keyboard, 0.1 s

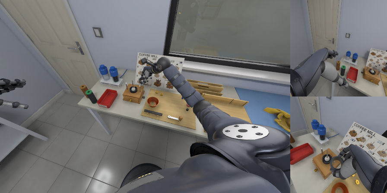R -17 443 550, -42 91 -8, -19 0 98, 32, tips 14 14 124, 15 77 125, 6 45 62, -10 43 56, -22 42 50. L -470 271 251, 53 65 54, 50 28 -82, 96, tips 15 12 123, 21 -106 124, 4 -106 125, -13 -107 122, -28 -104 102. Base. Head -24 49. Camera 672, 0 75 66, 100 0 0

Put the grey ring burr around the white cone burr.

R> a19 f2 w12 x16
